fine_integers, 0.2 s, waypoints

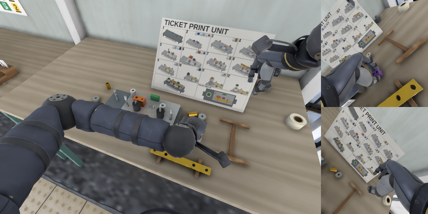R 489 -290 1053, 0 0 -100, 100 -9 0, 24, tips 15 20 124, 15 74 126, 7 44 74, -10 40 66, -21 39 60. L 398 -128 878, 9 -5 -99, -85 52 -10, 14, tips 15 -30 124, 24 -59 125, 6 -60 125, -10 -40 65, -22 -39 59. Base. Head 0 50. Camera 139 -12 1374, 64 1 -77, 0 -100 -1
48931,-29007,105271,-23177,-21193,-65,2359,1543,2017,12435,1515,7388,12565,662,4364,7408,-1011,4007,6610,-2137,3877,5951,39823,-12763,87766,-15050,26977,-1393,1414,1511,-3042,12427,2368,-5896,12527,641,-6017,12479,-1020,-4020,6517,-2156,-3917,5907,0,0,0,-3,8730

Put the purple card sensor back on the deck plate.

48928,-29018,105273,-23178,-21191,-65,2365,1552,2008,12436,1514,7381,12563,661,4369,7423,-1016,3997,6604,-2102,3883,5961,39853,-12780,88828,-15160,26889,-1456,50,1710,-5110,11743,2181,-4799,12127,530,-5134,12079,-1019,-4025,6086,-2048,-4045,5481,33,40,-5,83,8675
